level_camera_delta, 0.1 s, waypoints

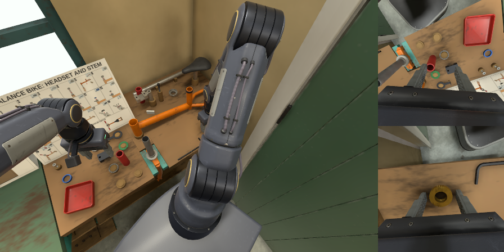R 95 714 470, 0 100 0, -83 0 -56, 62. L -294 550 250, 0 100 0, -99 0 -11, 59. Base. Camera 1511, 0 84 55, 100 0 0

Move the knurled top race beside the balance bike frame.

R500500500500500500474 L500499500500499500500 B500500500
